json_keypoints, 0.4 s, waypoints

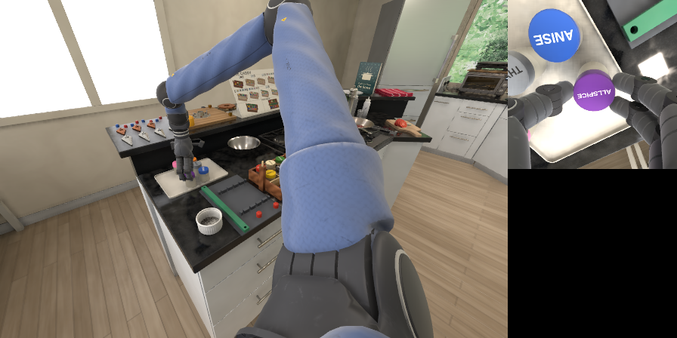R 740 -573 63, 1 1 -100, -57 82 0, 42, tips 0 -33 176, 15 32 178, -15 32 178. Base. Head -59 31. Camera 103 -85 544, 44 -73 -52, -86 -52 0
{"arm": {"points": [738.8, -574.0, 182.9, 757.4, -598.3, 62.8, 722.0, -547.6, 63.0], "thumb": [0.0, -32.6, 176.4], "index": [15.2, 31.9, 177.8], "middle": [-15.2, 31.7, 177.7]}, "base": [0.0, 0.0, 0.000], "head": [-1.027, 0.544]}

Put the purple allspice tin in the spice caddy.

{"arm": {"points": [738.7, -574.1, 183.2, 752.0, -590.7, 63.2, 727.3, -555.4, 63.3], "thumb": [0.0, -9.0, 168.4], "index": [15.2, 14.4, 172.9], "middle": [-15.2, 14.1, 172.8]}}
